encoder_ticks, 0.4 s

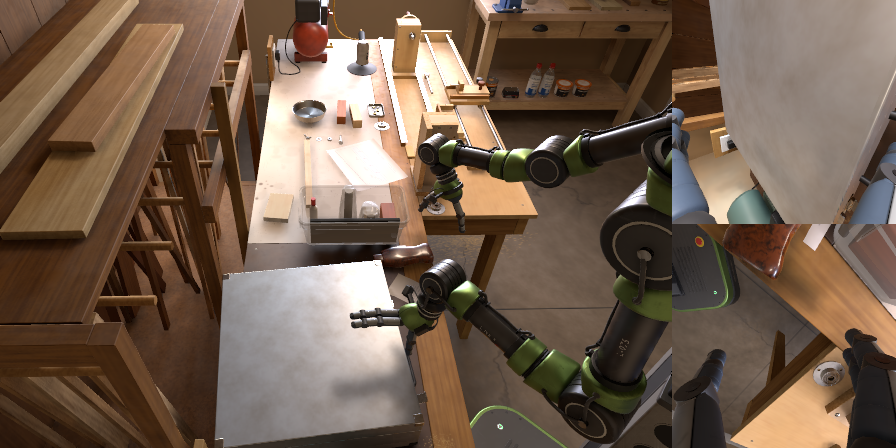R joints 0 39 36 0 -116 0, 600 -220 85, 0 0 -100, 100 0 0, 126, tips 0 -75 146, 12 74 147, -12 74 147. L joints -5 -15 113 -8 -92 54, 444 295 138, 49 59 -64, -41 -49 -77, 126, tips 0 109 121, 12 -101 130, -12 -101 130. Torso joints 816. Camera 98 817 1108, 49 -53 -69, -73 -69 1
2048,2494,2463,2048,732,2048,126,0,-75,146,12,74,147,-12,74,147,1993,1874,3338,1954,999,2663,126,0,109,121,12,-101,130,-12,-101,130,816

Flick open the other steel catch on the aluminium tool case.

2047,2497,2456,2048,736,2049,126,0,-75,146,12,74,147,-12,74,147,1889,2005,3322,1942,866,2759,126,0,104,126,12,-102,129,-12,-102,129,816
